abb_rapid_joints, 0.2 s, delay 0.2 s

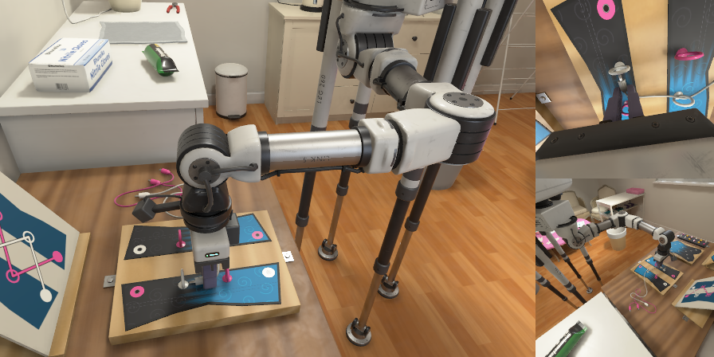R joints -55 90 92 95 90 88 -6, 776 68 37, 1 0 -100, -57 -82 -1, 11. Torso joints 591. Base. Camera 1027 369 505, -64 -50 -58, -65 76 6
MoveAbsJ [-54.7,90.4,92.0,95.1,90.1,87.6,-5.6], vmax, fine, tool0;
g_MoveTo 11.2;
Set_torso [590.8];
Set_base [0.0,0.0,0.0];

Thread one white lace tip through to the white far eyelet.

MoveAbsJ [-54.2,90.7,91.7,94.5,89.8,87.9,-4.8], vmax, fine, tool0;
g_MoveTo 0.4;
Set_base [0.1,-0.1,0.0];
